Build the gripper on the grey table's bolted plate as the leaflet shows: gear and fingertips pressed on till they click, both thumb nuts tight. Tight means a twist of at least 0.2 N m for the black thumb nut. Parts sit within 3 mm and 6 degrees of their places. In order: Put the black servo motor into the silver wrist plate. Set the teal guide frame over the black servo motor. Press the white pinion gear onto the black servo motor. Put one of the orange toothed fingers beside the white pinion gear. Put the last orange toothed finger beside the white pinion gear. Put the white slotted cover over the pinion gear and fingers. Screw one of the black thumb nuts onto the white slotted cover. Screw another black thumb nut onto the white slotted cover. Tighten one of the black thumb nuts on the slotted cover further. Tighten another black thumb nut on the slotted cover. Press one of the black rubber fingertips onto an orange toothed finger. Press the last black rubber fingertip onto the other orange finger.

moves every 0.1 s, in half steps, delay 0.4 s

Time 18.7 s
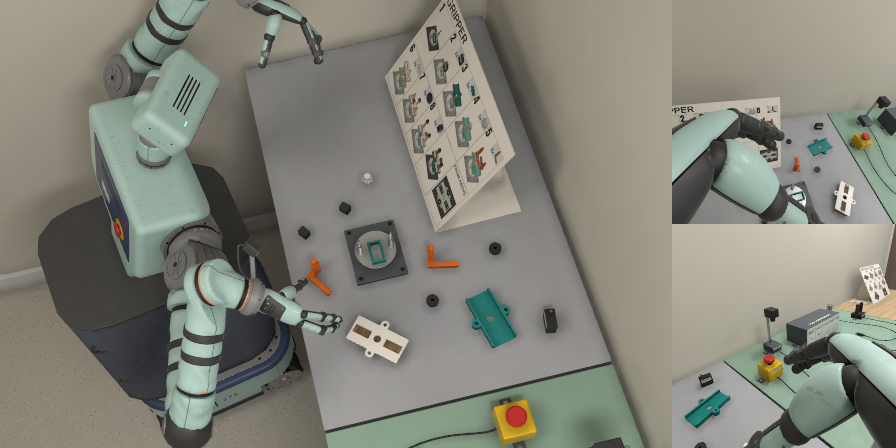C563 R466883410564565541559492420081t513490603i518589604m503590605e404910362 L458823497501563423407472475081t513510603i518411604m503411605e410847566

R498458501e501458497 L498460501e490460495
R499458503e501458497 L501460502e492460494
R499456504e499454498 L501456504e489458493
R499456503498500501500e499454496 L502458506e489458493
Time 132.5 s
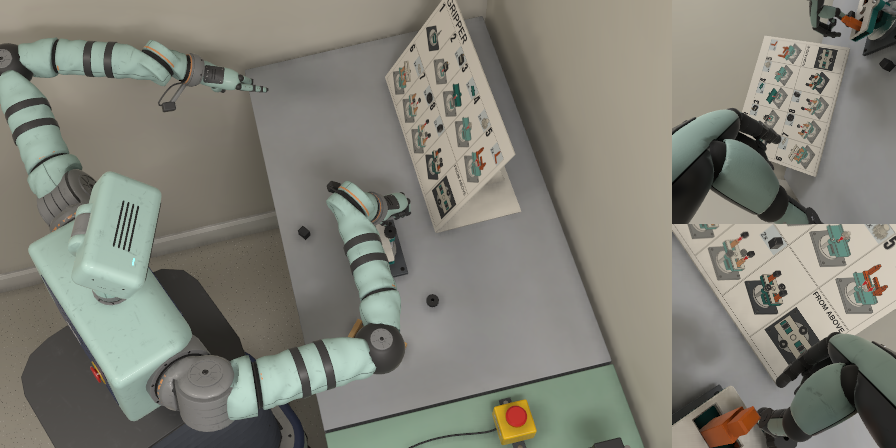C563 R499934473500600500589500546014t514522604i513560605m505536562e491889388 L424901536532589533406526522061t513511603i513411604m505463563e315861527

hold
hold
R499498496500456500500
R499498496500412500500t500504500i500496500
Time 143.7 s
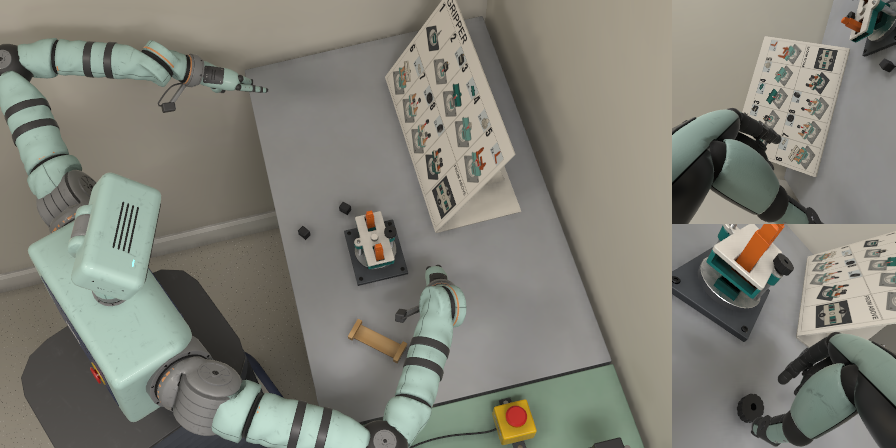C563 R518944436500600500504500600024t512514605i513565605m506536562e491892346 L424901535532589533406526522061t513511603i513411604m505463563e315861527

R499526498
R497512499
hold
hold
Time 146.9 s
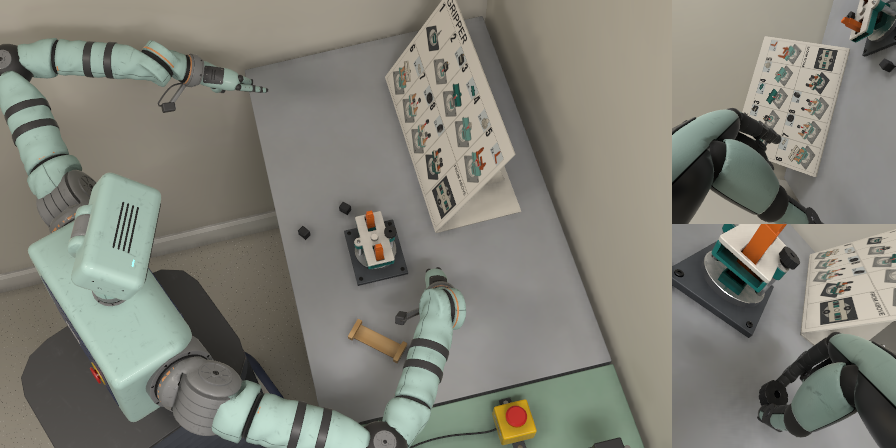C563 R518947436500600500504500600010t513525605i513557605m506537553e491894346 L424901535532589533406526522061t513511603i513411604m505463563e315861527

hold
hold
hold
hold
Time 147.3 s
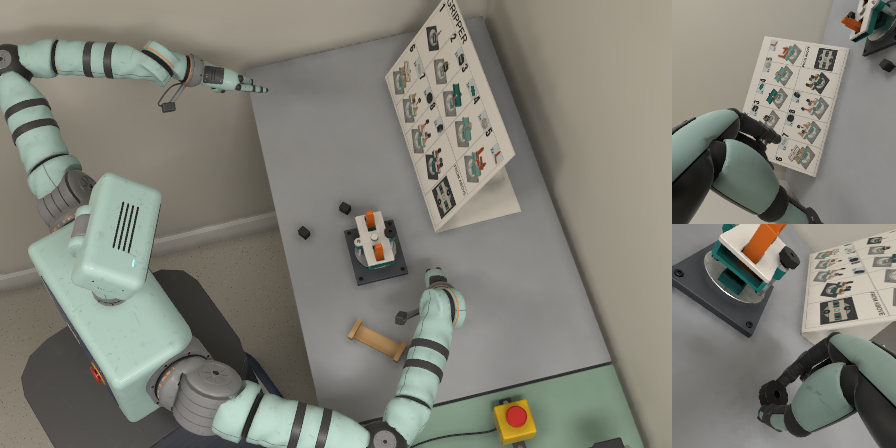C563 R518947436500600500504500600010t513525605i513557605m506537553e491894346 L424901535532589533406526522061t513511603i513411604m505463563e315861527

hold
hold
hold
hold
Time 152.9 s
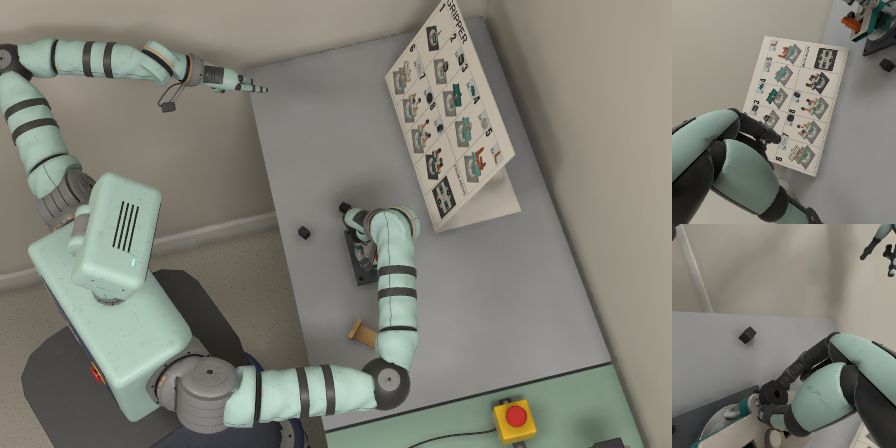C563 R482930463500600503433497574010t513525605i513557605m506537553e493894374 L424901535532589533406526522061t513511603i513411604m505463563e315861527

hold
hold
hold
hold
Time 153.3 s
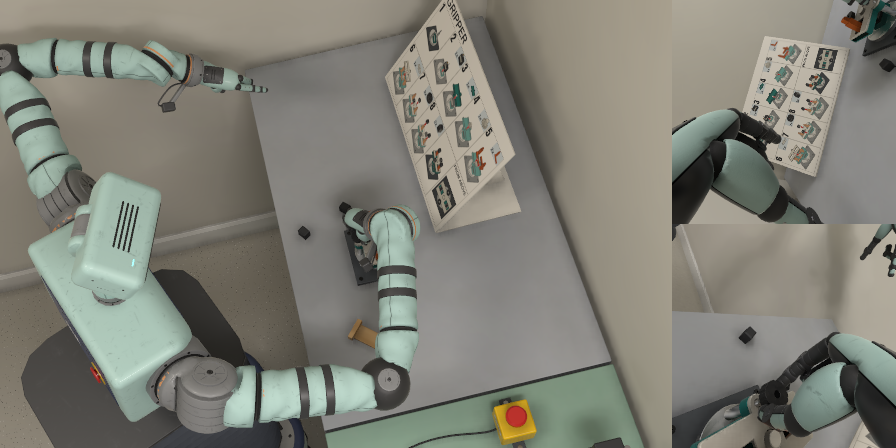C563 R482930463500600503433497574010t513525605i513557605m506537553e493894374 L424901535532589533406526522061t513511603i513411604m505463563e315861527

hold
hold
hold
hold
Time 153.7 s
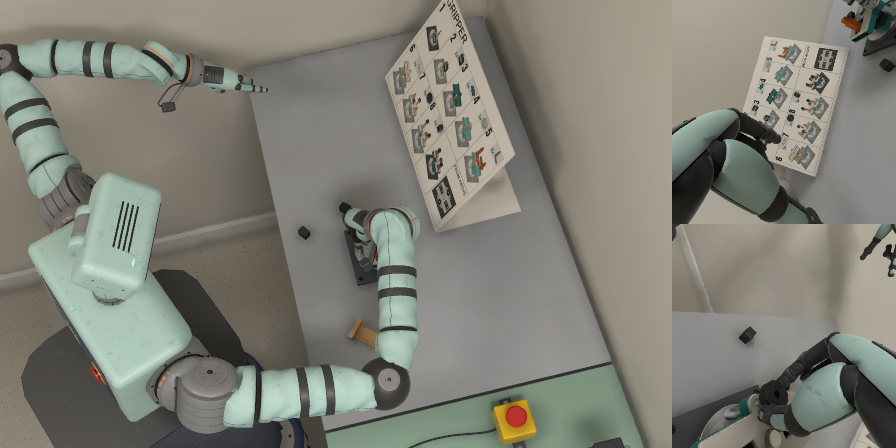C563 R482930463500600503433497574010t513525605i513557605m506537553e493894374 L424901535532589533406526522061t513511603i513411604m505463563e315861527

hold
hold
hold
hold
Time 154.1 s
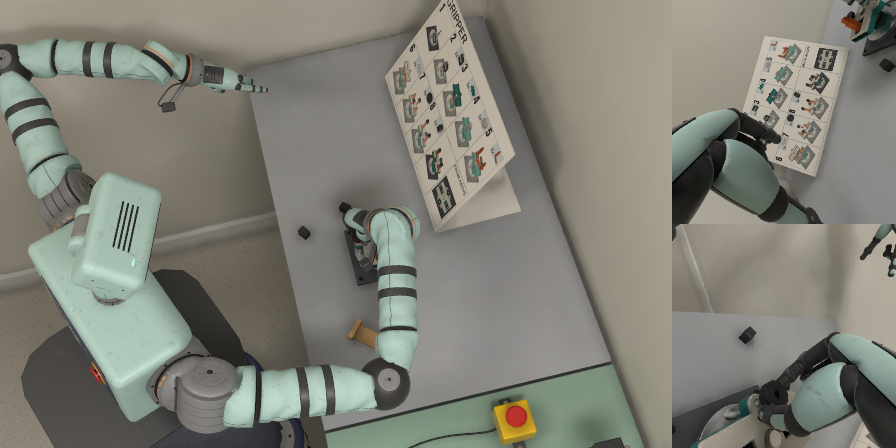C563 R482930463500600503433497574010t513525605i513557605m506537553e493894374 L424901535532589533406526522061t513511603i513411604m505463563e315861527

hold
hold
hold
hold
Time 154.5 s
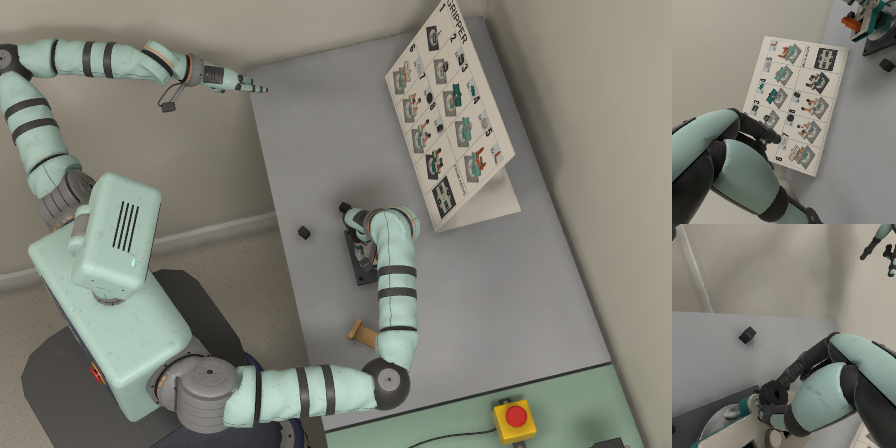C563 R482930463500600503433497574010t513525605i513557605m506537553e493894374 L424901535532589533406526522061t513511603i513411604m505463563e315861527

R499500498499500503500
R499504498497498503500
R499506498496498501500
R499506498
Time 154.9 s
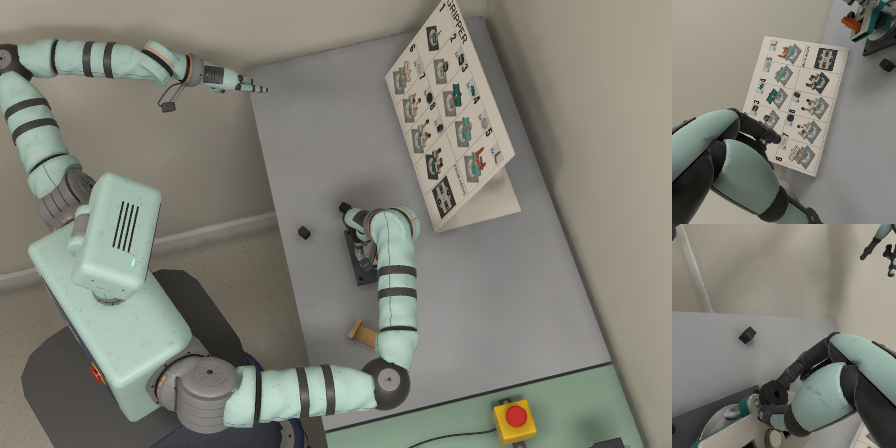C563 R482930463500600503433497574010t513525605i513557605m506537553e493894374 L424901535532589533406526522061t513511603i513411604m505463563e315861527

R499504498
R499502496t502509498
R499502496
R499502496
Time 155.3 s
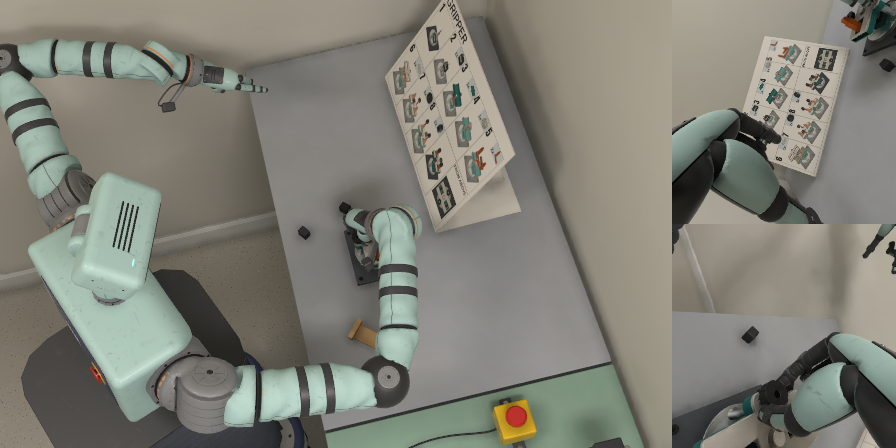C563 R482932463498600501432498573010t513525605i513557605m506537553e493894375 L424901535532589533406526522061t513511603i513411604m505463563e315861527

hold
hold
hold
hold
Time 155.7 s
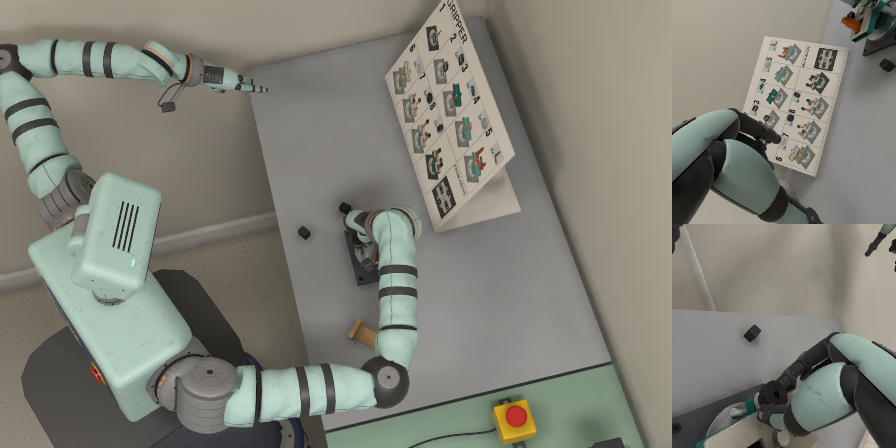C563 R482933463498600501432498573010t513525605i513557605m506537553e492895375 L424901535532589533406526522061t513511603i513411604m505463563e315861527

hold
hold
hold
hold
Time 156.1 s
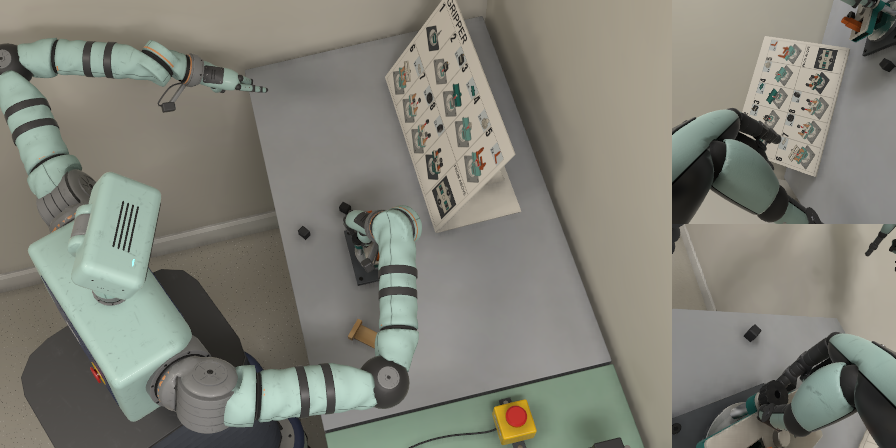C563 R482933463498600501432498573010t513525605i513557605m506537553e492895375 L424901535532589533406526522061t513511603i513411604m505463563e315861527

hold
hold
hold
hold
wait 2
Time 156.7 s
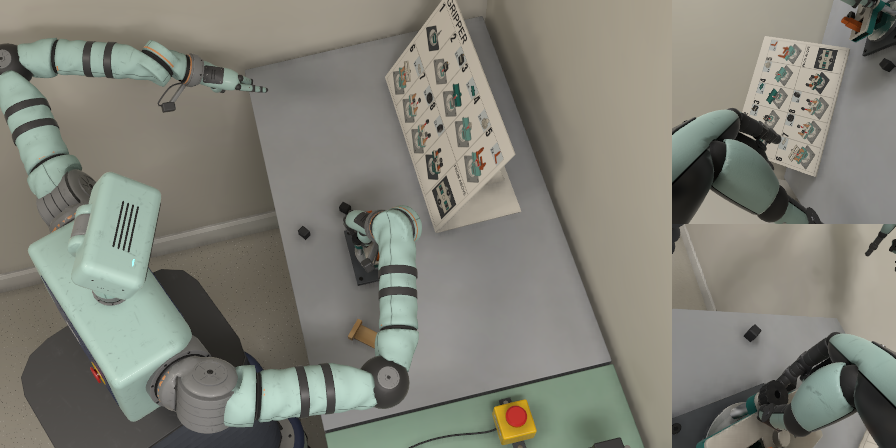C563 R482933463498600501432498573010t513525605i513557605m506537553e492895375 L424901535532589533406526522061t513511603i513411604m505463563e315861527

hold
hold
hold
hold
hold
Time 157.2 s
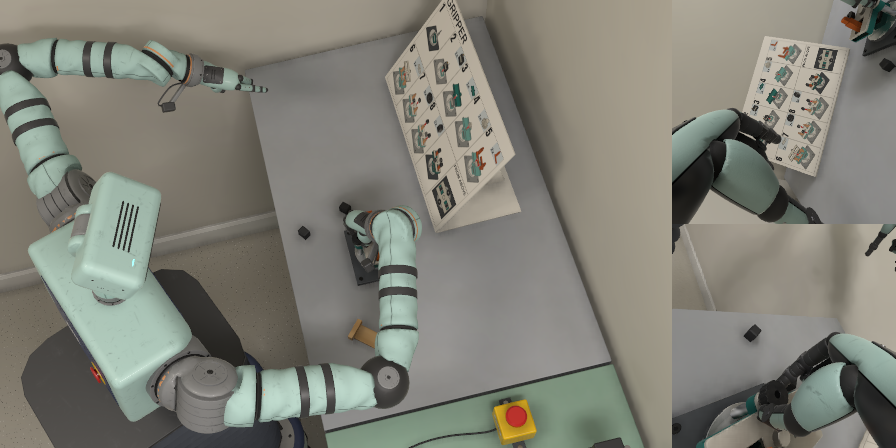C563 R482933463498600501432498573010t513525605i513557605m506537553e492895375 L424901535532589533406526522061t513511603i513411604m505463563e315861527

hold
hold
hold
hold
hold
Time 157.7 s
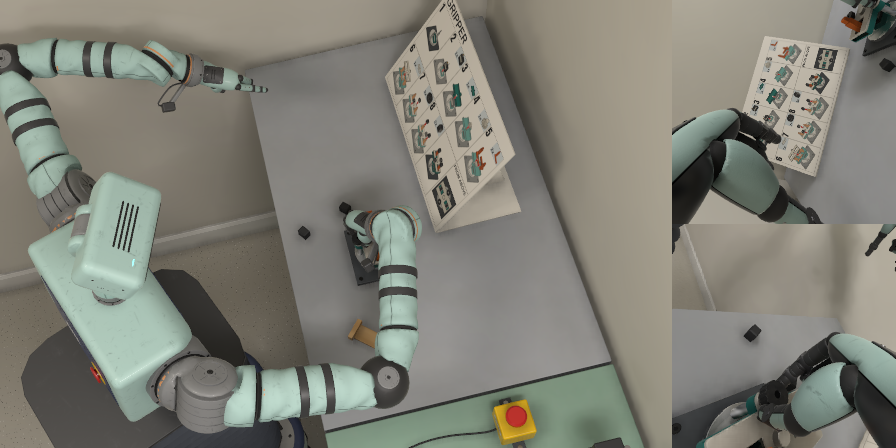C563 R482933463498600501432498573010t513525605i513557605m506537553e492895375 L424901535532589533406526522061t513511603i513411604m505463563e315861527

R496498499499500498500t501511497i501489497
R494498500497508497500i501488497e501490504
R496498499497546497500t501513496
R497498499499588498500t502513496
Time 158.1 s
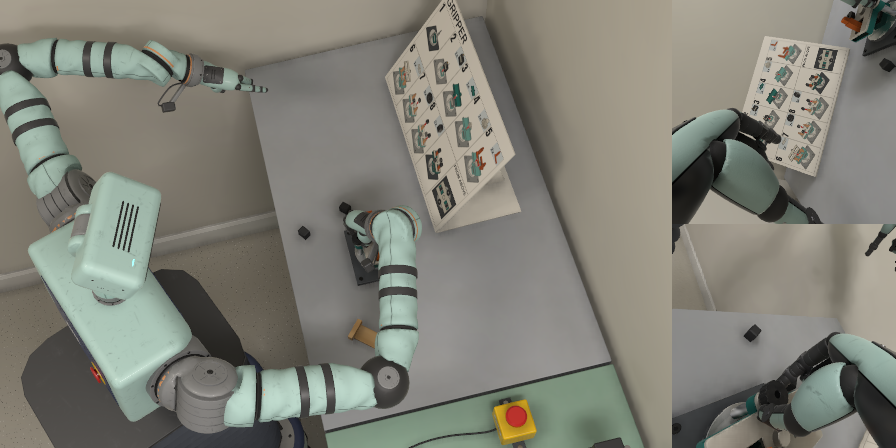C563 R482933463498600501432498573010t513525605i513557605m506537553e492895375 L424901535532589533406526522061t513511603i513411604m505463563e315861527

R497498499502604499500
R497498499503606501500
R497498499503606501500
R498500501502608499500
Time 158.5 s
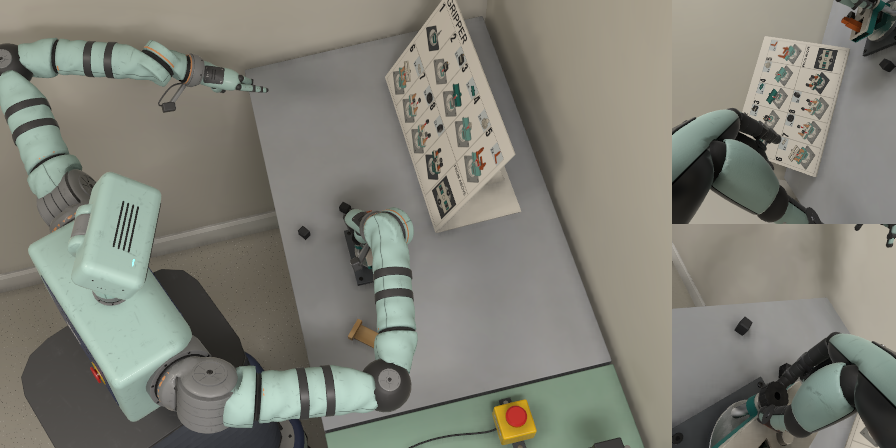C563 R481933463501600499452502588010t512524605i512556605m506537553e493893373 L424901535532589533406526522061t513511603i513411604m505463563e315861527

R498498501502608499500
R500498500499608498500
R500498500499608498500
R500498500499602498500
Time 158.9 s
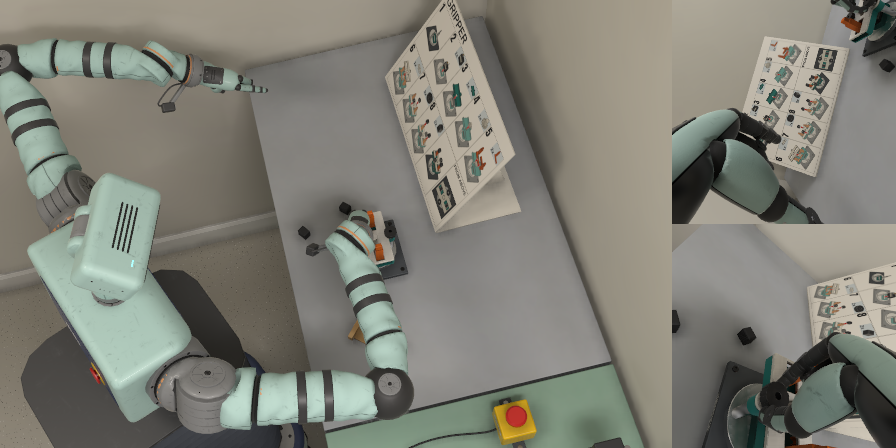C563 R481933463499600499531501595010t512524604i512556605m506537553e494887369 L424901535532589533406526522061t513511603i513411604m505463563e315862527

R500496500499562498500
R499494498499522496500
R501492497
R501492497
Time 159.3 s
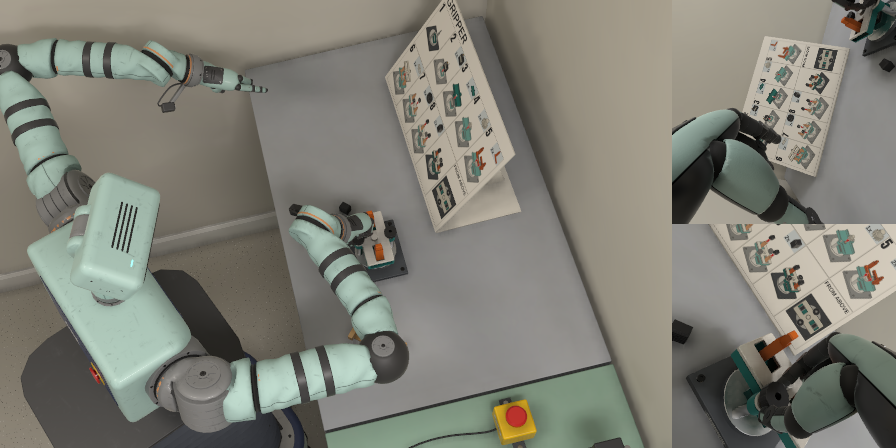C563 R481933463499600500591501542010t512524604i512556605m506537553e493883383 L423901535532589533406526522061t513511603i513411604m505463563e315862527

hold
hold
hold
hold
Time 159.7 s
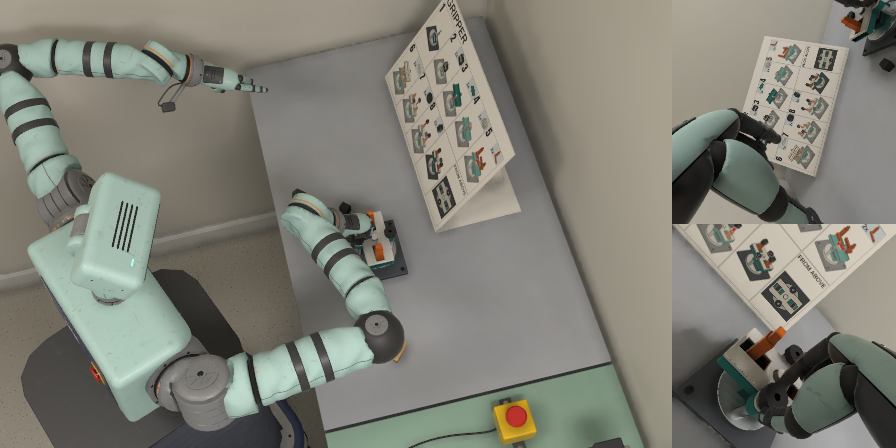C563 R481933463500600500597500524010t512524605i512555605m506537553e491879390 L424901535532589533406526522061t513511603i513411604m505463563e315862527

Rt504514496
Rt503511497i501492498
Rt501504499i500497499
R500498500500498500500t499500500i500501500
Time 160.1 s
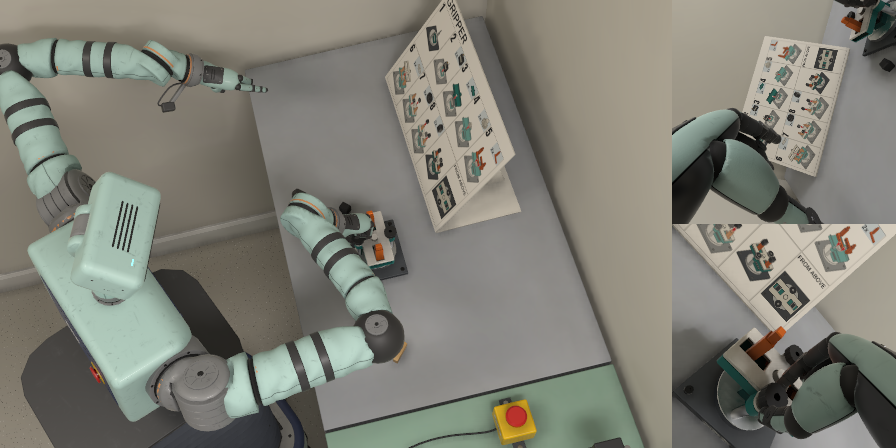C563 R481933463500600500597500524010t512524605i512555605m506537553e491879390 L424901536532589533406526522061t513511603i513411604m505463563e315861527

Rt500499500i500501500
R499496498500494500500t500499500i500502500
R499498498500464500500t501498500i500502500
R499498496501428502500t501497500i500503500
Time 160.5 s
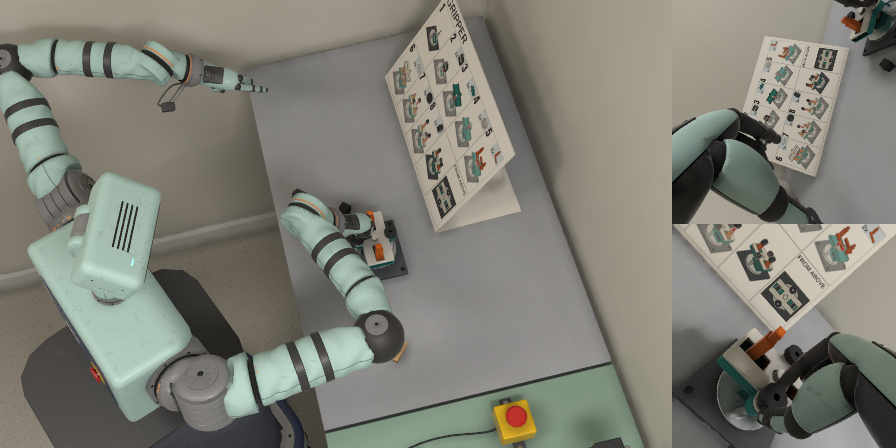C563 R481933463500600500597500524011t512523605i512556605m506537553e491879390 L424901535532589533406526522061t513511603i513411604m505463563e315861527

R501498496501410502500
R501498496502406499500t500497500i500501500m500499502
R501496496502406499500m500500505
R499496496500404500500t500499500m500500505
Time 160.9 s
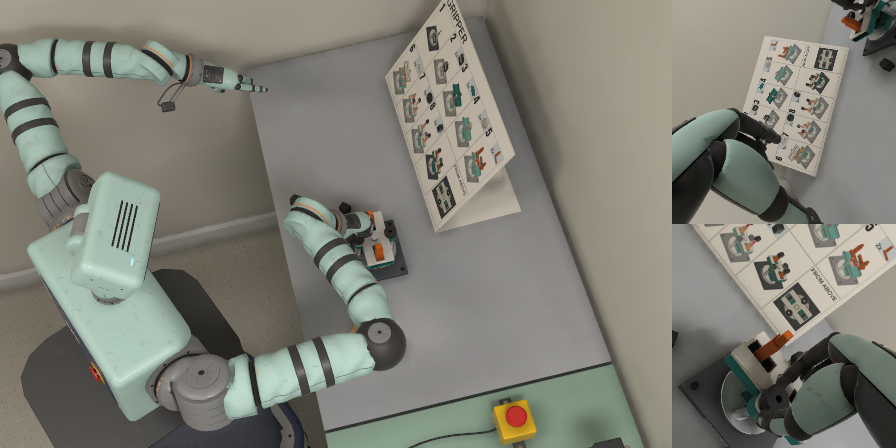C563 R481933464500600499590500543015t512521605i512558605m506537553e492882388 L423901536532589533406526522061t513511603i513411604m505463563e315861527

R499498498501406502500m500500505
R500498500503406501500t501500500m499500504
R500496500503406501500m499500504
R499496498501412502500m500500502
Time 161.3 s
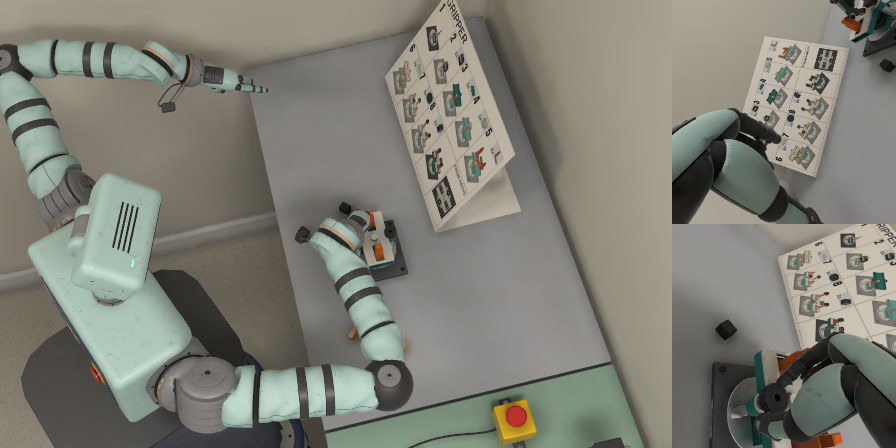C563 R481933463501600498531501595018t512518605i512560605m506537557e494888370 L424900535532589533406526522061t513511603i513411604m505463563e315861527

R495496504501444502500
R491496511503478501500m500500501
R486496507
R479496501
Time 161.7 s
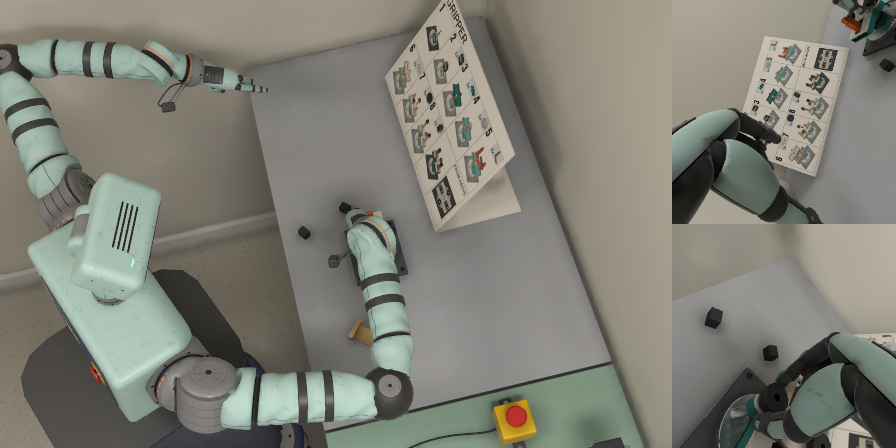C563 R481933463501600499469501595018t513518605i512560605m505537561e494889369 L424901535532589533406526522061t513511603i513411604m505463563e315861527

R476498504t500505499
R478498510t501507499
R485496518t501509499
R491496524t500511498
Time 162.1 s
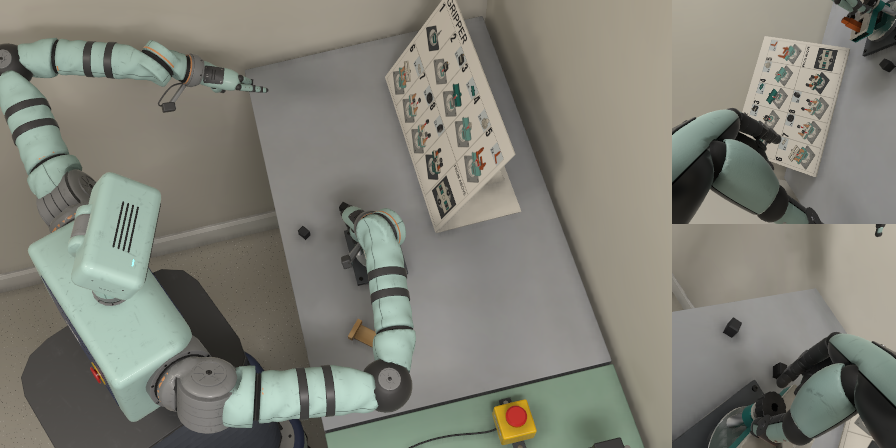C563 R479933465500600500453500588022t512513605i512560605m505536562e493891373 L424900535532589533406526522061t513511603i513411604m505463563e315861527

R500498525t497513498
R512498521t494512498
R522500514t492507499
R526500502t493502500
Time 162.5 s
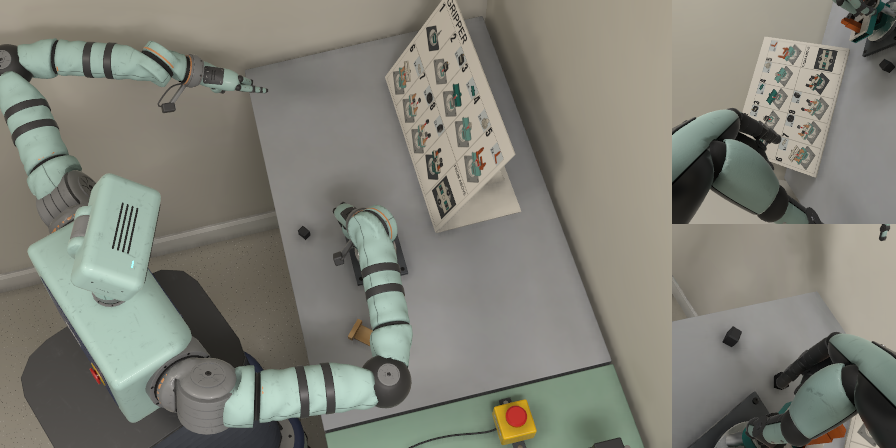C563 R476933467500600500453500588025t517511605i512560605m505536562e493891375 L424900535532589533406526522061t513511603i513411604m505463563e315861527

R522498490t496499500
R517496482t498496501
R509496478t501493501
R502498476t503491502
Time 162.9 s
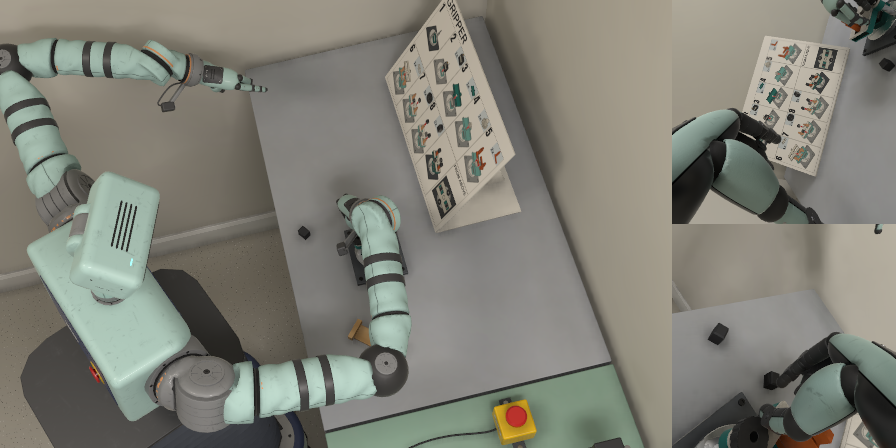C563 R478933472500600500453500588010t513526603i512560605m505536562e492891379 L423901536532589533406526522061t513511603i513411604m505463563e315862527

R493498475t504490502
R488498477t505491502
R480498484t507494501
R474498492
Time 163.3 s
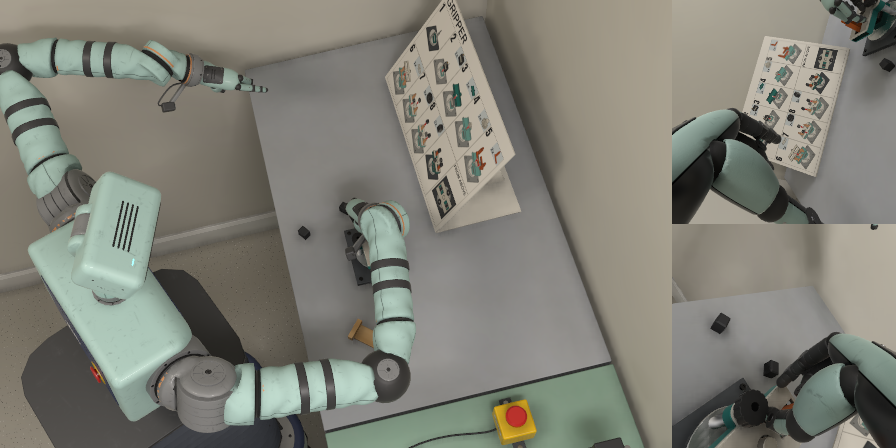C563 R482933468501600500453500588013t508523603i512560605m505536562e493891376 L424901536532589533406526522061t513511603i513411604m505463563e315861527

R475498502t507501500
R479496512t505504500
R487496517t502505500
R493498522t500506500
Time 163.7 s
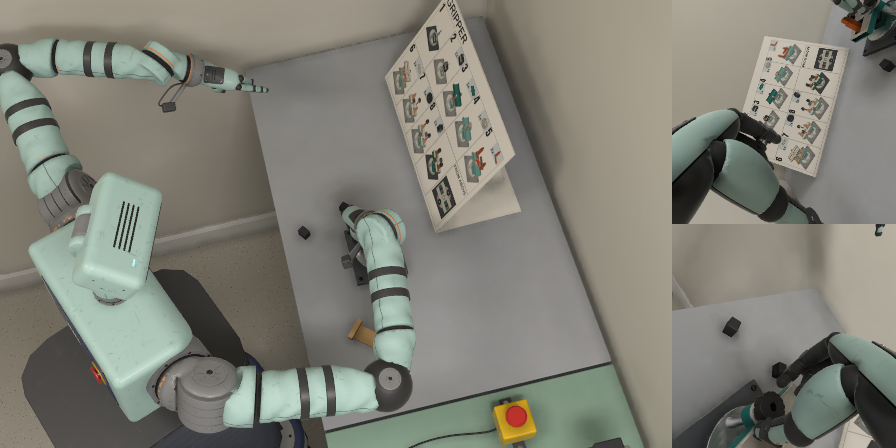C563 R479933465501600500453500588024t512512605i512560605m505536562e493891373 L424900535532589533406526522061t513511603i513411604m505463563e315861527

R503498520t497506499
R512498517t495506499
R520498510500500500500t494505499
R526498502t492502500
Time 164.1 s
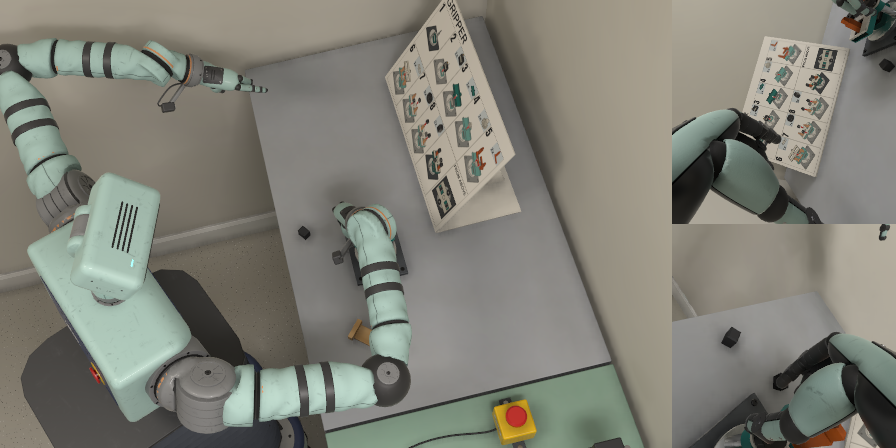C563 R475933468500600500453500588022t518514605i512560605m505536562e493891375 L423901535532589533406526522061t513511603i513411604m505463563e315861527

R526500491t490498500
R523500481t490494501
R515500476t493491501
R505500473t497489502
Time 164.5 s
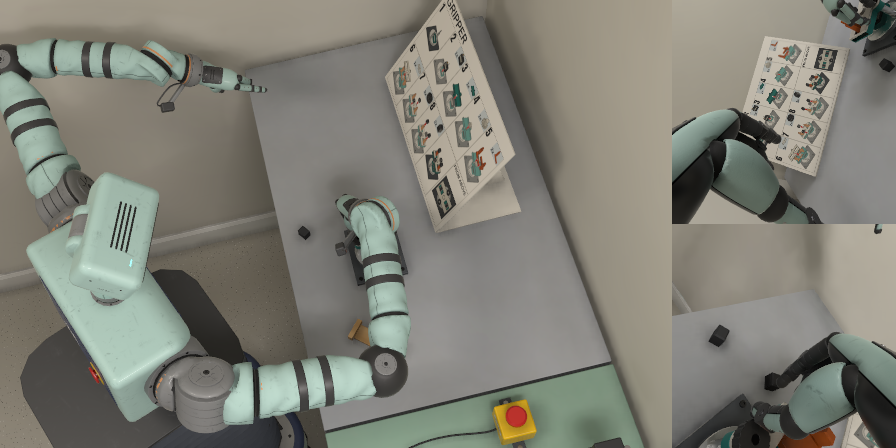C563 R478933471500600500454500589012t519524603i512560605m505536562e492892379 L423901536532589533406526522061t513511603i513411604m505463563e315862527

R495498472t500489502
R485498475t502491501
R480498484t505494501
R478498493t507497501
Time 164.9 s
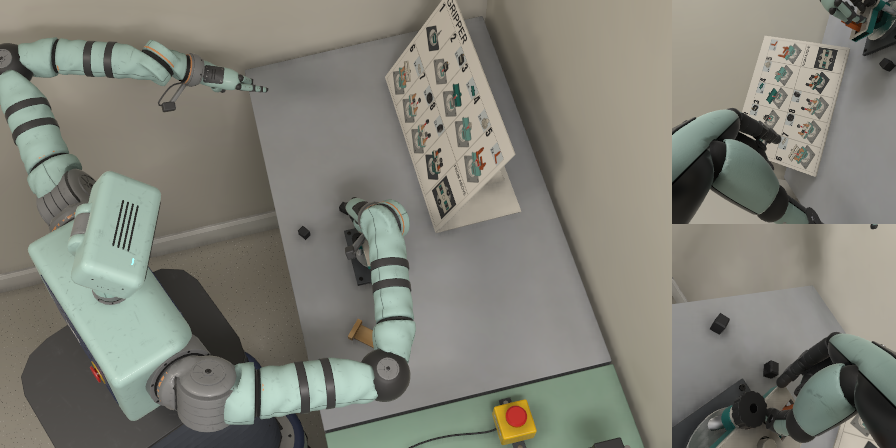C563 R482933469500600500454500589012t508524603i512560605m505536562e493892377 L424901536532589533406526522061t513511603i513411604m505463563e315862527

R477498501t508501501
R478498510t508504500
R485496518t506507500
R493496522t504509499
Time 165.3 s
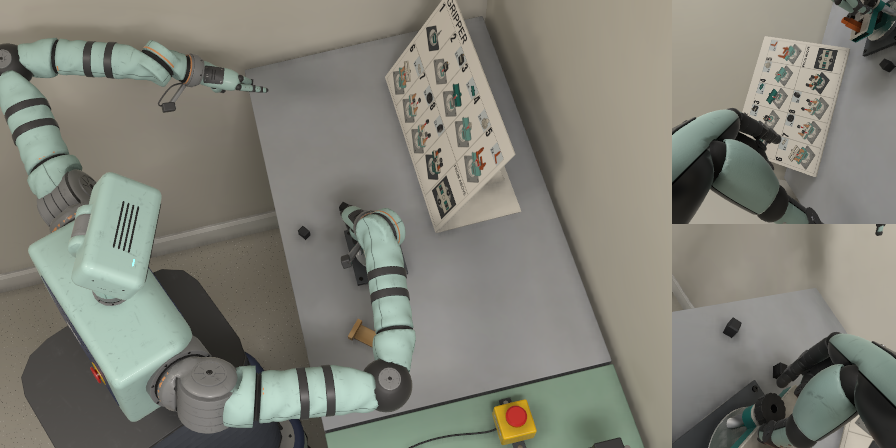C563 R479933465500600500453500588024t507512604i512560605m505536562e493892373 L424901535532589533406526522061t513511603i513411604m505463563e315861527

R501498523t501510499
R512498521t497511499
R522498514t495509499
R527498504t493505499
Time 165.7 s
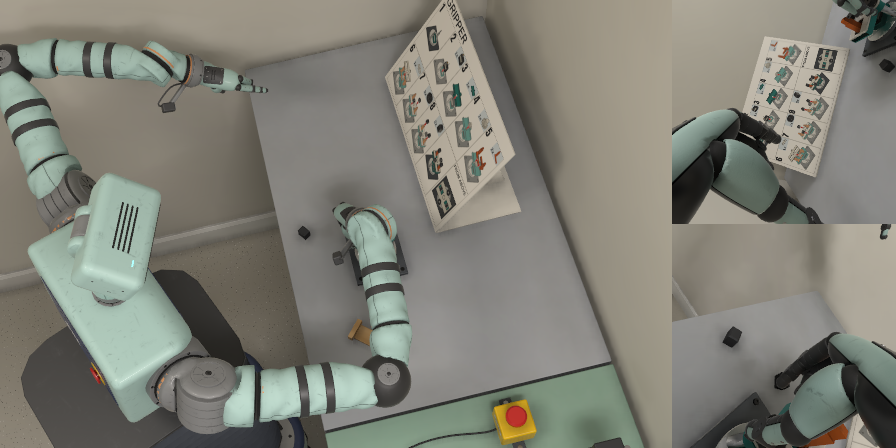C563 R475933468500600500454500589025t518510605i512560605m505536562e493892376 L424900535532589533406526522061t513511603i513411604m505463563e315861527

R526498491t491500500
R523498481t491496501
R515500476t492492502
R505500473t495489502
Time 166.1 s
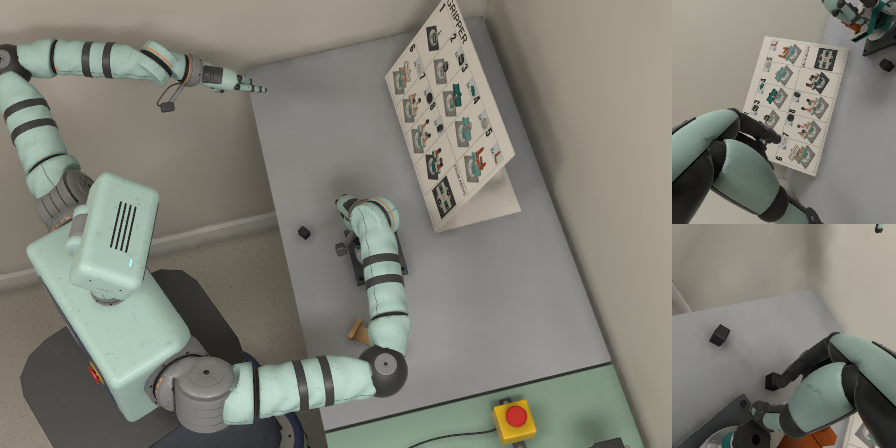C563 R478933472500600500454500589010t519525603i512560605m505536562e492892379 L423901536532589533406526522061t513511603i513411604m505463563e315862527

R495500474t499487502
R488498477t502487502
R482498483t506489502
R476498491t509494501
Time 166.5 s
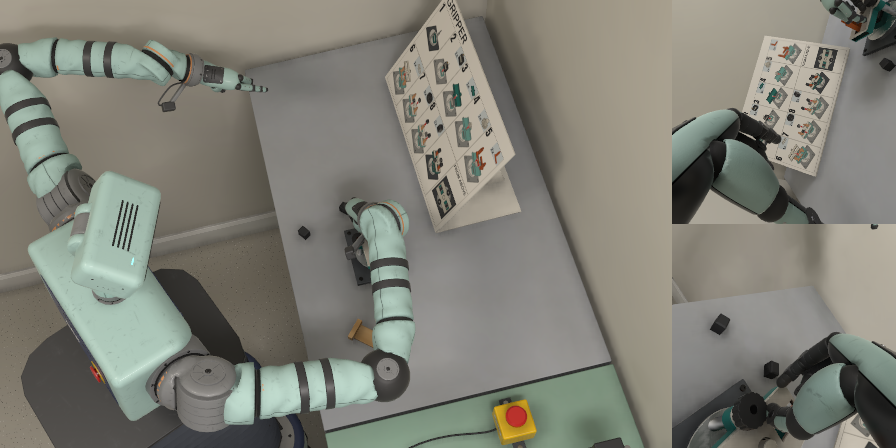C563 R482933469500600500453500589008t508528603i512560605m505536562e493892377 L424901536532589533406526522061t513511603i513411604m505463563e315862527

R477498500t509499501
R480498509t508503500
R487498517t505506500
R493496522t503507499
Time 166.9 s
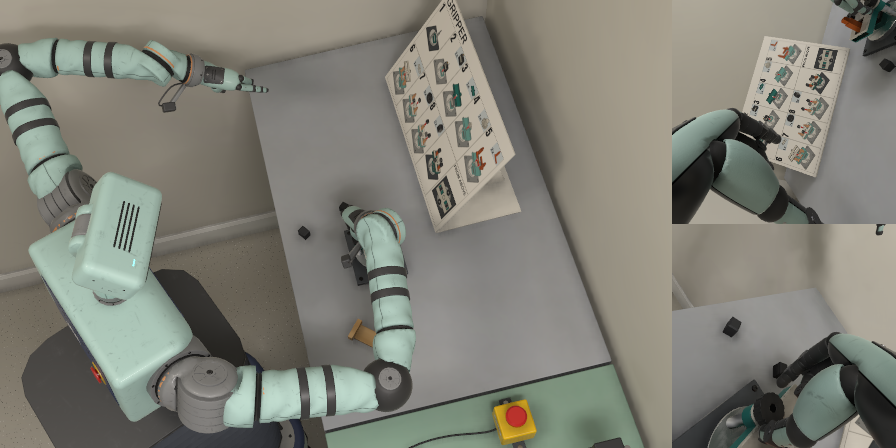C563 R479933465500600500453500588024t506512605i512560605m505536562e493892373 L424900535532589533406526522061t513511603i513411604m505463563e315861527

R503496522t500509499
R511496520t497510499
R519496512t495509499
R527498504t493506500
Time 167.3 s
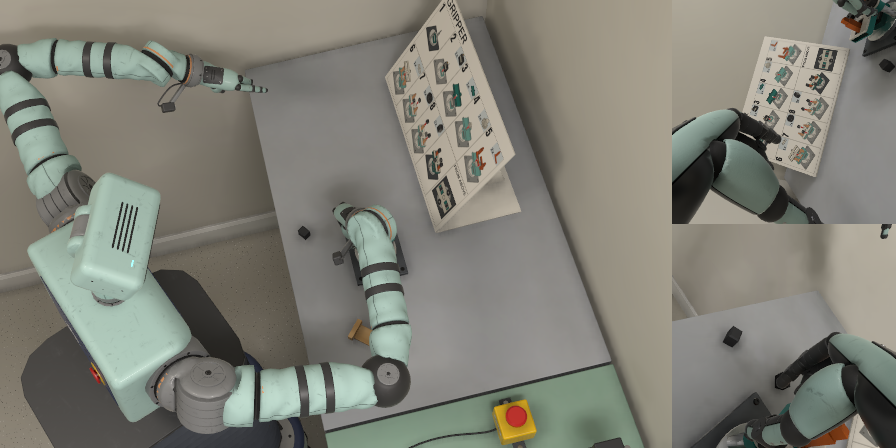C563 R475934468500600500454500589026t517509605i512560605m505536562e493892375 L424900535532589533406526522061t513511603i513411604m505463563e315861527

R527500493t491501500
R524500483t489497501
R517500475t490493501
R507500470t493489502
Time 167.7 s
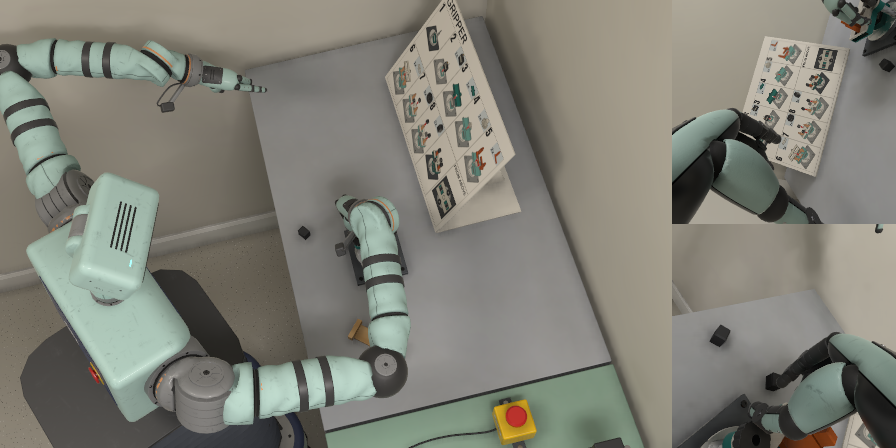C563 R477933471500600500454500589013t521523603i512560605m505536562e492892379 L423901536532589533406526522061t513511603i513411604m505463563e315862527

R497500472t498487502
R490500476t501487502
R488498485t505490502
Rt507494501
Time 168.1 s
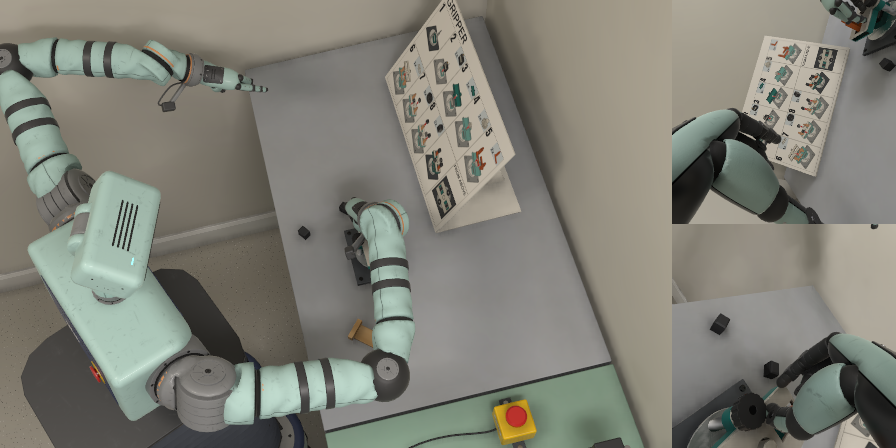C563 R482933469500600500454500589008t508528602i512560605m505536562e493892377 L424901536532589533406526522061t513511603i513411604m505463563e315862527

Rt507499501
Rt504504500
Rt502505499
Rt501506499
